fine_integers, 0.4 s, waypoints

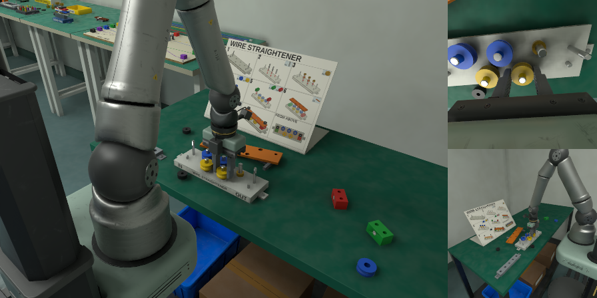R 380 52 44, 0 0 -100, 1 -100 0, 37. Base. Camera -244 -451 627, 66 53 -54, 63 -77 1
37983,5190,4361,-31412,-225,69,3697,0,0,0

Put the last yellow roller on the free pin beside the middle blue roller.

38000,5222,4266,-31401,-204,20,5197,-2,-58,0
